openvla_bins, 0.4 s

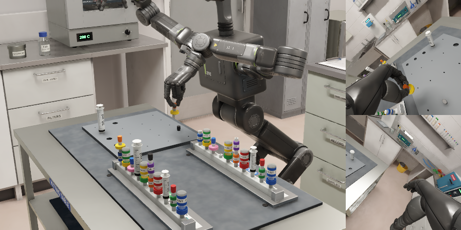R -264 -484 2173, 3 94 33, -87 19 -46, 96, tips 15 -12 123, 21 106 124, 4 106 125, -13 107 122, -28 104 102. L 8 -42 1696, -1 95 31, 85 -15 50, 4, tips 16 -36 124, 24 -57 125, 7 -54 125, -11 -42 56, -22 -42 51. Base. Camera 1534, -2 -94 -33

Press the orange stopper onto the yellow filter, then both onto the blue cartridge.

129 128 128 128 128 128 255 128 128 128 128 128 128 128 128 128 128 128 128 128 128 128 173 141 68 127 132 130 0 128 128 128 128 128 128 128 128 128 128 128 128 128 128 128 128 128 128
